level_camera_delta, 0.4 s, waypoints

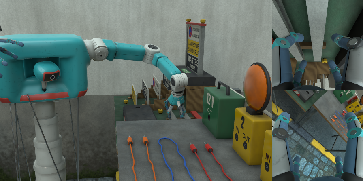R -472 168 1105, 78 61 13, 14 3 -99, 126, tips 0 -73 123, 72 0 123, 0 72 123, -72 0 123. L 206 518 1522, -3 91 41, -65 30 -70, 75, tips 0 45 123, 44 0 123, 0 -44 123, -44 0 123. Base. Camera 1300, 0 25 97, 100 0 0

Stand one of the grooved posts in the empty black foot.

L500526514500500501495t500496500i496500500m500504500r504500500 B500500500
